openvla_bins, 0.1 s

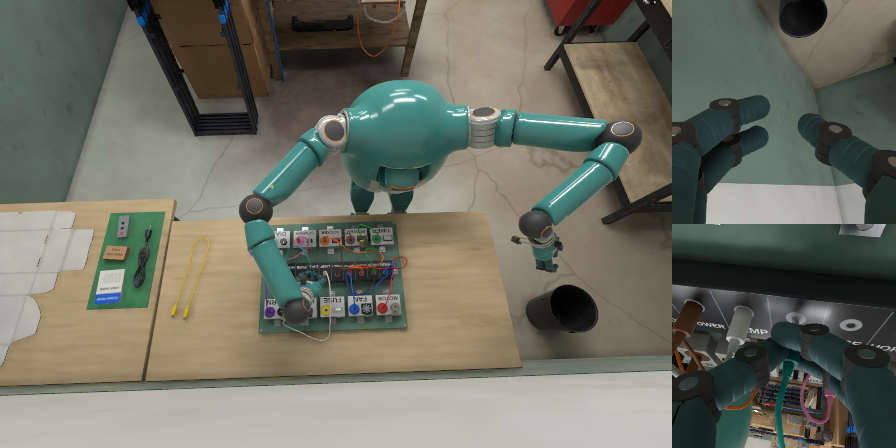R -75 176 1070, 13 -24 96, -98 13 16, 0, tips 0 -6 144, 12 0 145, -12 16 148. L 652 106 961, 62 45 64, 43 -88 19, 18, tips 0 18 145, 12 -17 146, -12 -18 147. Base. Camera 1951, -1 -38 -93

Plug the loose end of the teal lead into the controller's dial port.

128 129 130 128 128 128 0 128 128 128 128 128 128 128 128 128 128 128 128 128 128 128 37 128 128 128 128 128 128 128 128 128 128 128 128
